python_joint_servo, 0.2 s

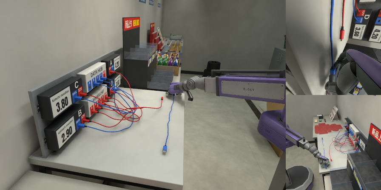R joints 66 77 55 -7 -18 -61, 305 -654 856, -32 -74 -60, 94 -34 -7, 8, tips 17 28 104, 18 67 106, 7 36 86, -8 32 78, -18 32 70. Torso joints 618. Base. Camera 763 487 1354, -19 -90 -39, -98 20 2
arm.servo_j([1.152, 1.340, 0.055, -0.128, -0.317, -1.065])
arm.gripper.move(0.008)
arm.move_thumb(0.017, 0.028, 0.104)
arm.move_index(0.018, 0.067, 0.106)
arm.move_middle(0.007, 0.036, 0.086)
arm.move_ring(-0.008, 0.032, 0.078)
arm.move_little(-0.018, 0.032, 0.070)
torso.move(0.618)
base.move(0.000, 0.000, 0.000)

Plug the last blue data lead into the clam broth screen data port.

arm.servo_j([1.153, 1.337, 0.056, -0.125, -0.315, -1.068])
arm.move_thumb(0.017, 0.029, 0.104)
arm.move_index(0.018, 0.066, 0.105)
arm.move_ring(-0.008, 0.031, 0.077)
